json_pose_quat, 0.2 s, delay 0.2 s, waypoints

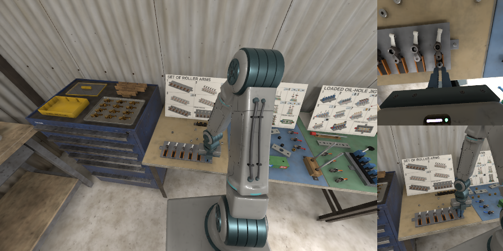R 385 9 35, 0 0 -100, -21 -98 0, 7. Base. Head -4 48. Camera 2 144 756, 67 -5 -74, -7 -100 0
{"arm": {"position": [0.385, 0.009, 0.035], "rotation": [0.001, -0.994, 0.106, 0.001], "gripper": 0.007}, "base": [0.000, 0.000, 0.000], "head": [-0.072, 0.838]}

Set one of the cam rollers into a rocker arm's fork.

{"arm": {"position": [0.404, 0.005, 0.035], "rotation": [0.001, -0.994, 0.107, 0.002], "gripper": 0.009}, "base": [0.000, 0.000, 0.001]}
